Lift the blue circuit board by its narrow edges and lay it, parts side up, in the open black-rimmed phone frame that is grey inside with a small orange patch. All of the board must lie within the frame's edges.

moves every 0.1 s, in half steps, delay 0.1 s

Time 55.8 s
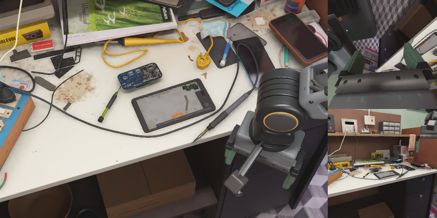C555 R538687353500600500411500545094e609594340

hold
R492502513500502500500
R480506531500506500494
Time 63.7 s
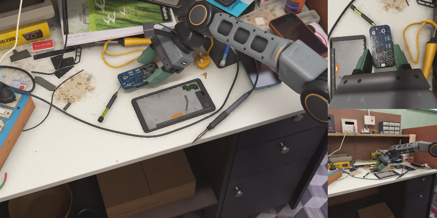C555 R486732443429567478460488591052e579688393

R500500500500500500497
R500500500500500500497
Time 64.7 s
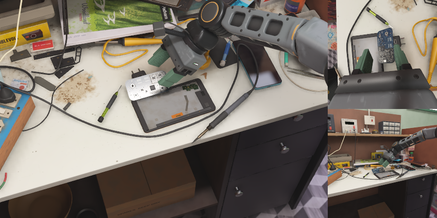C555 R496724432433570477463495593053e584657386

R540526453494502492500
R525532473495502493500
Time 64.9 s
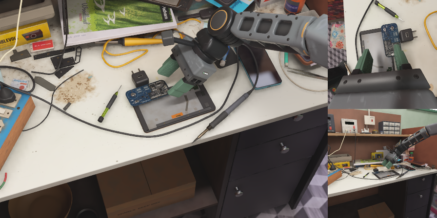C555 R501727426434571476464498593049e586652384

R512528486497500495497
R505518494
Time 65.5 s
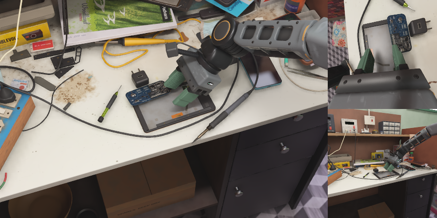C555 R502730425436572475464500593046e585652384

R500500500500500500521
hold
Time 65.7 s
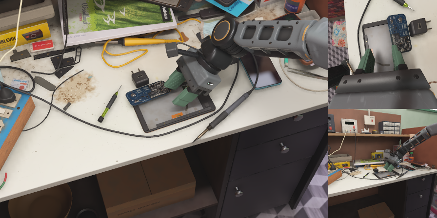C555 R502731425436573475464500593043e585653384

hold
hold
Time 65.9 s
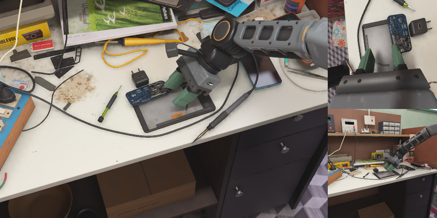C555 R502731425436573475464500593045e585653384

hold
hold
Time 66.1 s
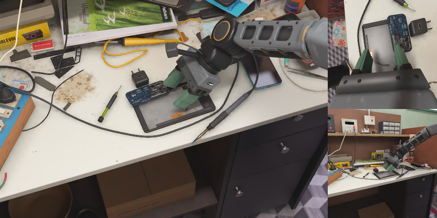C555 R502731425436573475464500593067e585653384

hold
hold
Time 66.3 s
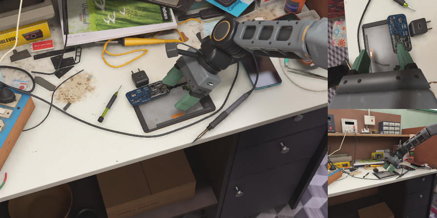C555 R502731425436573475464500593067e585653384

R496496512497498502500
R489494527493498505500
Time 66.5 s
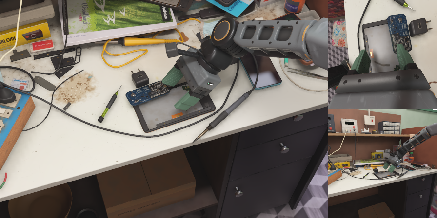C555 R502730426435571474463501593067e585654385

R481494543489496508500
R474496547486494512500
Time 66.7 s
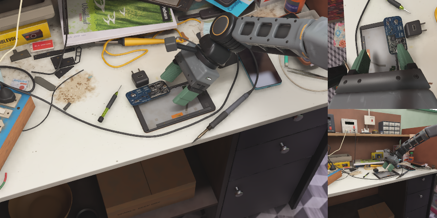C555 R500729430434569471462503593067e585659388

R475510537488496511500
R478520520491498508500
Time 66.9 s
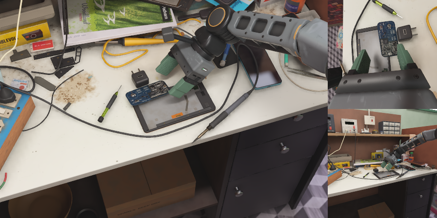C555 R497730434432565466460506592067e583668392

R482522505495498506500
R487520499
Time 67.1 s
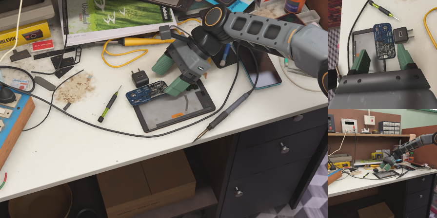C555 R495733435431563464459507591067e582673393

R489514495500500500500
R492512496
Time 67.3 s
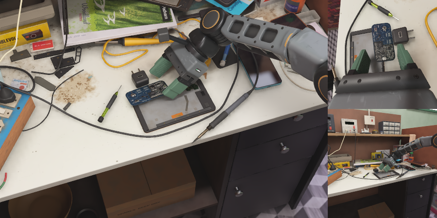C555 R494734435431562464459507591067e582675393

R496506498
R499502498
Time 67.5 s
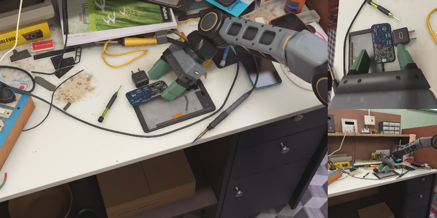C555 R494735434431562464459507591067e581676393

hold
hold
R503502493
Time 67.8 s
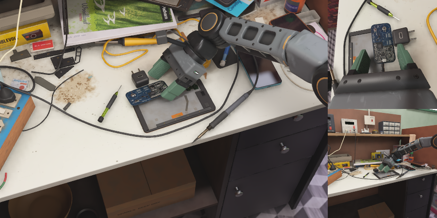C555 R494735434431563464459507591067e581676393

R505502487
R507502483
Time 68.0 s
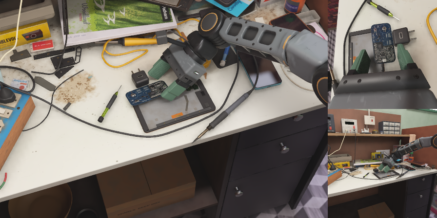C555 R494735434430563464459507591067e582673392

R507502483
R507502485
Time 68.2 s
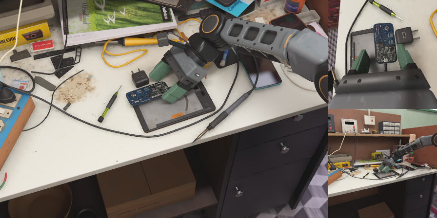C555 R494735432431562464459507591067e582671392

R505502487
R503502491
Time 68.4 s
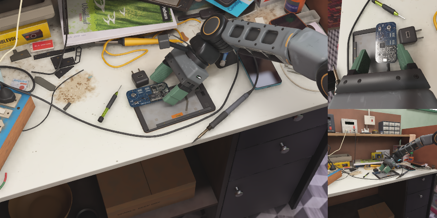C555 R495735430431562464459507591067e582669391

hold
R500500503
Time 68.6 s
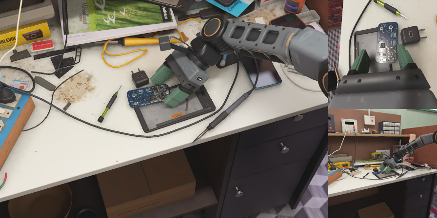C555 R495735430430562464459507591067e582669391

R499496508
hold
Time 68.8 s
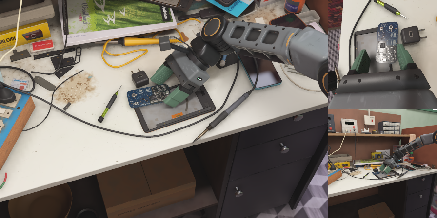C555 R495735430431563464459507591067e582670391

hold
hold
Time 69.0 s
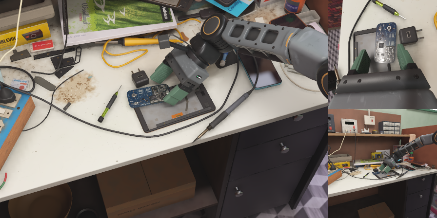C555 R495735431431563464459507591067e582670391

R498498501
hold
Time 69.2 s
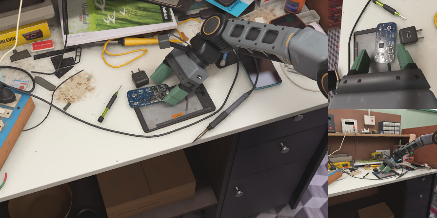C555 R495735431431563464459507591067e582670391

R497500500502506499497
R494500499505516497500
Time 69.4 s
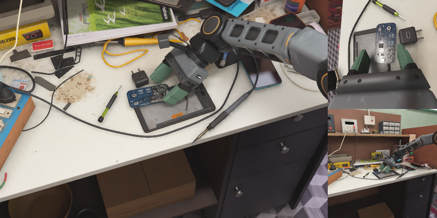C555 R494735431430563467462507592067e582669391

R493500500509522496500
R491502501509522496500
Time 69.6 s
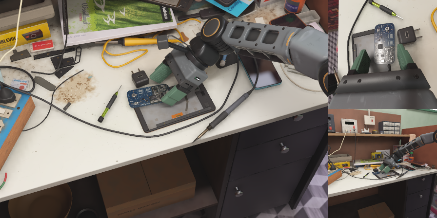C555 R494735431429565473469505595064e582665389

R493502500507518495496
R496500501505510497500
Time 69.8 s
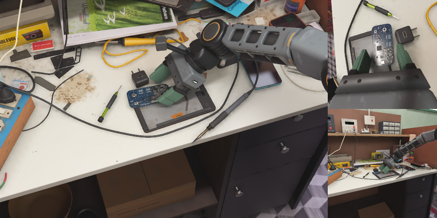C555 R493735431428567480475503597060e581663388

R498498501502504499500
hold
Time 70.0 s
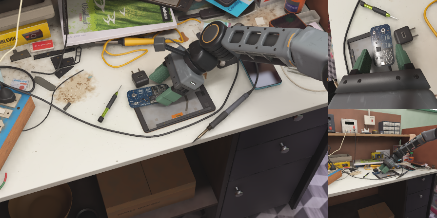C555 R493735431428567482477502597060e581662387

hold
R502500499500500500497
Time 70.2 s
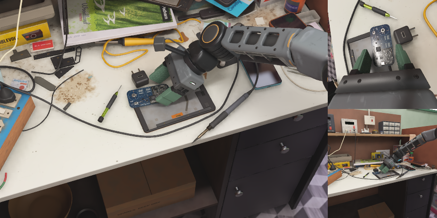C555 R493735431428567482477502597060e581662387

R502500499500500500497
R500500500500500500497
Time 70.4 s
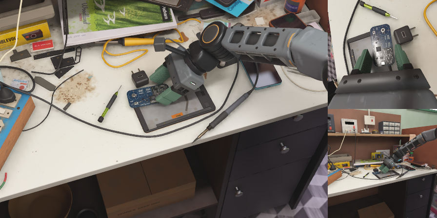C555 R493735431428567482477502597057e581662387

hold
R500500500500500500497
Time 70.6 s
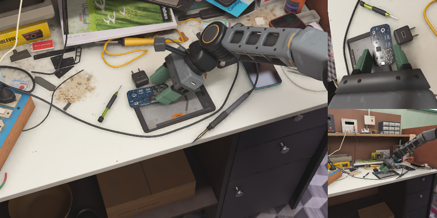C555 R493735431428567482477502597054e581662387

hold
R500500500500500500497
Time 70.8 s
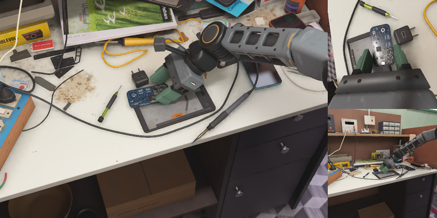C555 R493735431428567482477502597053e581662387

hold
R500500500500500500497
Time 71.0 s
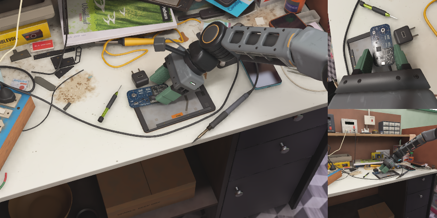C555 R493735431428567482477502597053e581662387

R500500500500500500497
R500500500500500500497
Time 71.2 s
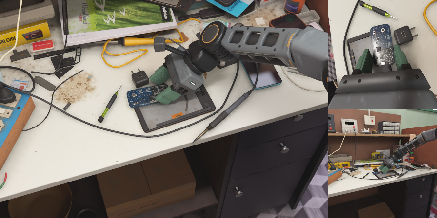C555 R493735431428567482477502597053e581662387

R502500499500500500497
R502500499500500500497
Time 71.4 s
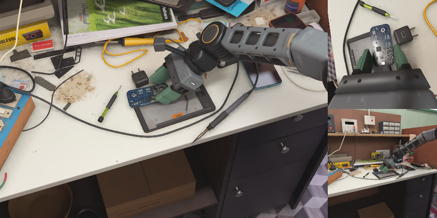C555 R493735431428567482477502597053e581662387

R500500500500500500497
R500498500500500500497
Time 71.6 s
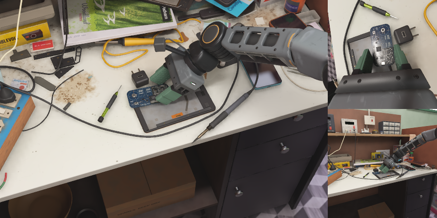C555 R493735431428567482477502597053e581662387

R503488498500498500497
R508478494502496499497
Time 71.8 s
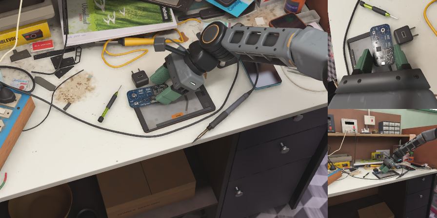C555 R493734431428567481477502597053e582662387

R521474488503492498497
R535476480503488498497
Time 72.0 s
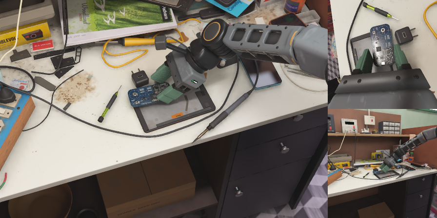C555 R495731430430568480474501597053e583659386

R538486478502486496497
R534498479502488496497
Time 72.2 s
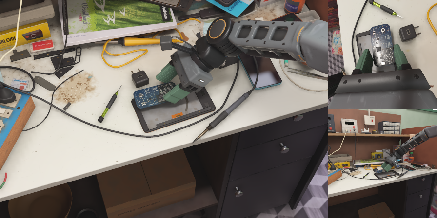C555 R499730427431569477469501595053e585655385

R526508485502492496497
R518510490502494499497
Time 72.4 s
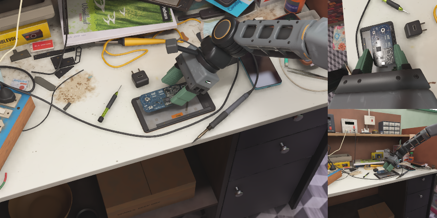C555 R503731425433570476466500594053e586653385

R509508496500496500497
R503502498500498500497
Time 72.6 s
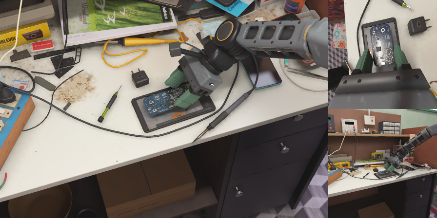C555 R503731425433570475465500594053e586653385

hold
hold
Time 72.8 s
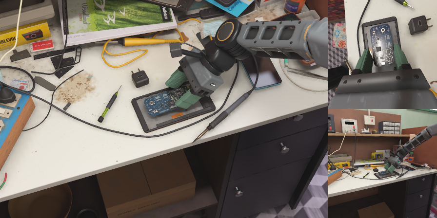C555 R503731425434570475465500594053e586652385

R498508501500500500497
R500514500500500500497
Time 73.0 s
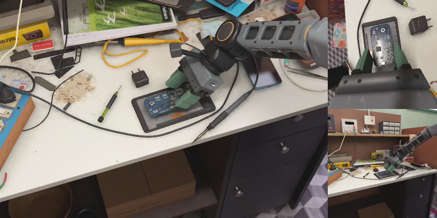C555 R503732425434570475465500594053e586653385

R500514500498500501497
R500512500498500501497
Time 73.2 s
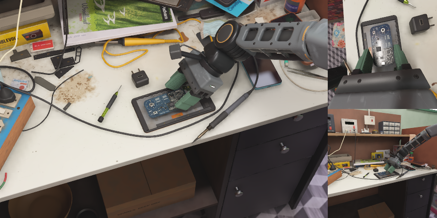C555 R503734425433570475465500594053e586654385

R500508500
R500504500
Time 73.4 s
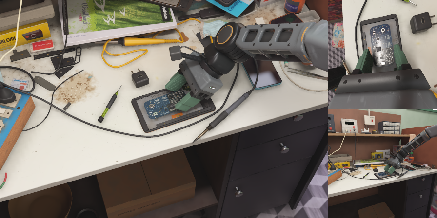C555 R503735425433570474465501594053e585655386

R500502500
hold
